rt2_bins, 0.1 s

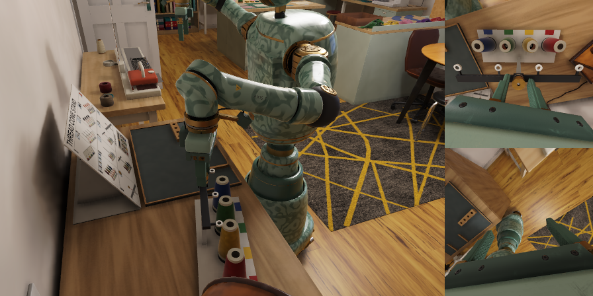R 359 -385 335, 0 0 -100, -34 -94 0, 110. L 476 550 247, 1 0 -100, 37 93 0, 36. Base. Camera 581 1082 666, -23 -81 -54, -96 26 1

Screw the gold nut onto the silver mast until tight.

0 128 128 128 128 128 128 0 128 128 128 128 129 151 171 128 128 128
